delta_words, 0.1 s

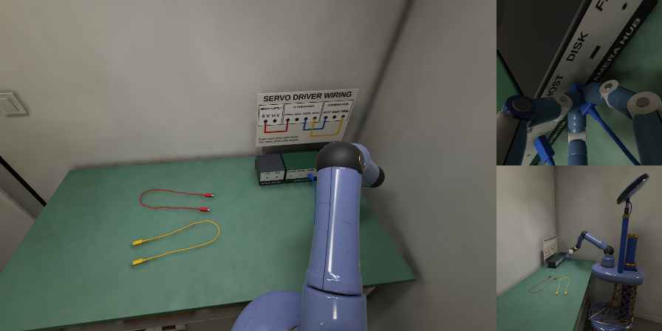R 371 690 691, -11 68 72, 8 73 -68, 5, tips 0 -4 142, 13 5 145, -13 5 145. Base. Camera 751, 0 68 74, 100 0 0

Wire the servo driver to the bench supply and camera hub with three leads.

R left 3 down 1 away 8 tipaway 0 open 14t500500501i463491471m537491471 B500500500
